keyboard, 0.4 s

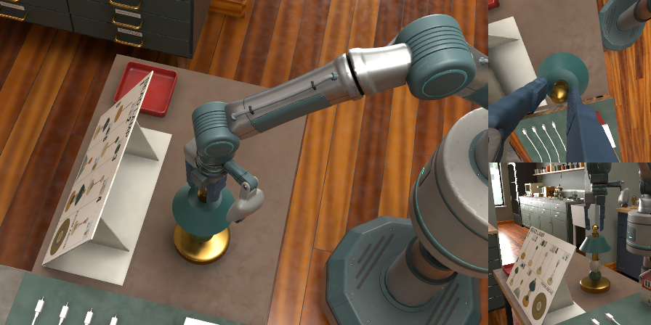R 36 1207 583, 1 100 0, 72 -1 -69, 37. Base. Camera 2241, 7 88 48, 100 -8 0

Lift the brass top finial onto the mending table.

> a13 s3 i1 e50
